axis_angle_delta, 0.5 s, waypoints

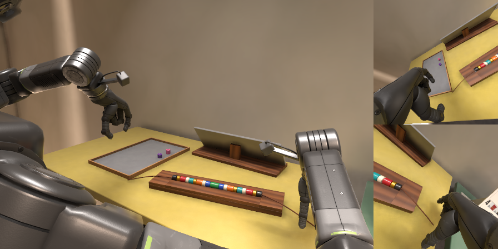R 627 -329 32, 0 0 -100, 100 5 0, 71, tips 15 -12 123, 15 104 124, 6 43 74, -10 40 65, -21 39 59. L 475 171 169, 0 0 -100, -96 -29 0, 39, tips 15 -10 116, 15 -84 117, 6 -43 74, -10 -40 66, -21 -40 59. Base. Camera -7 -450 407, 76 59 -27, 61 -79 0

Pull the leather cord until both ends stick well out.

right position: -3.9 -0.1 8.2; gripper: 7.1; thumb: 0.0 0.0 0.0; index: 0.0 0.2 0.0; middle: 0.0 0.0 0.0; ring: 0.0 0.0 0.0; little: 0.0 -0.1 0.1
left position: 0.0 0.0 0.0; thumb: 0.0 0.0 0.0; index: 0.0 -0.1 0.0; middle: 0.0 0.0 0.0; ring: 0.0 0.0 -0.1; little: 0.0 0.0 0.0
base: 0.0 0.0 0.0
